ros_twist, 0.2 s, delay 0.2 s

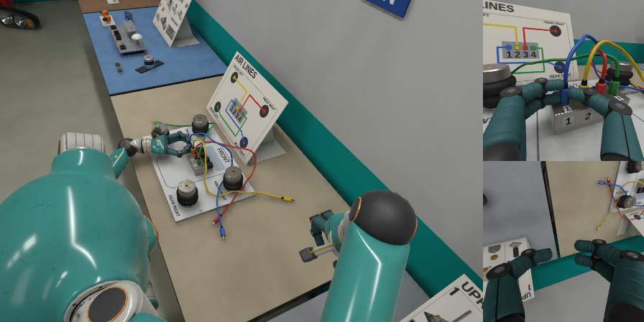R 466 -284 1141, 18 29 -94, 1 95 30, 30, tips 0 -24 130, 12 23 131, -12 23 131. L 405 418 853, 96 -28 2, -28 -96 -2, 5, tips 0 14 130, 12 -7 132, -12 -10 132. Base. Camera 162 -477 1668, 33 63 -70, 91 -41 6

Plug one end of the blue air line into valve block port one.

right_twist: {linear: {x: 0.000, y: 0.000, z: 0.000}, angular: {x: 0.00, y: 0.00, z: 0.00}}
right_gripper: {position: 0.030}
right_thumb: {thumb_x: 0.000, thumb_y: 0.000, thumb_z: 0.000}
right_index: {index_x: 0.000, index_y: 0.000, index_z: 0.000}
right_middle: {middle_x: 0.000, middle_y: 0.000, middle_z: 0.000}
left_twist: {linear: {x: 0.000, y: 0.000, z: 0.000}, angular: {x: 0.00, y: 0.00, z: 0.00}}
left_gripper: {position: 0.021}
left_thumb: {thumb_x: 0.000, thumb_y: 0.085, thumb_z: 0.025}
left_index: {index_x: 0.000, index_y: -0.101, index_z: 0.020}
left_middle: {middle_x: 0.000, middle_y: -0.095, middle_z: 0.020}
cmd_vel: {linear: {x: 0.000, y: 0.000}, angular: {z: 0.00}}
